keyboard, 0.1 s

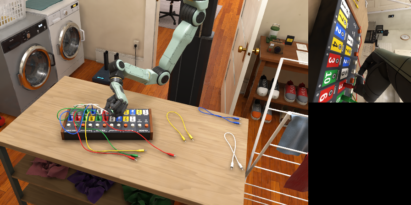R -167 897 1057, -50 65 -57, 75 0 -66, 0, tips 23 43 128, 25 65 131, 8 54 76, -13 52 67. Base. Camera 993, 4 60 80, 100 -6 0

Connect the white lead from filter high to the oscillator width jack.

> f1 k4 j3
